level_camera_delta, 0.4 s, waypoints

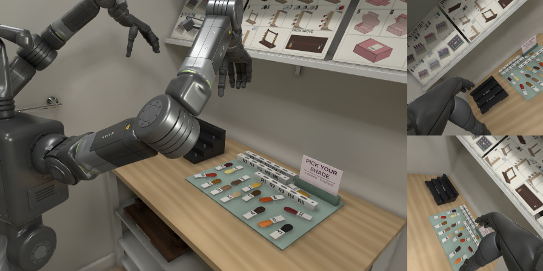R 76 196 808, 0 100 0, 40 0 91, 96, tips 15 -12 123, 21 106 124, 4 106 125, -13 107 122, -28 104 102. L -222 142 1114, 6 100 5, -81 8 -59, 96, tips 15 12 123, 21 -106 124, 4 -106 125, -13 -107 122, -28 -104 102. Base. Camera 650, 1 39 92, 100 -3 0

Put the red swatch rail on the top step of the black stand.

R501500498500500500500 L501499498500500500500 B475456602
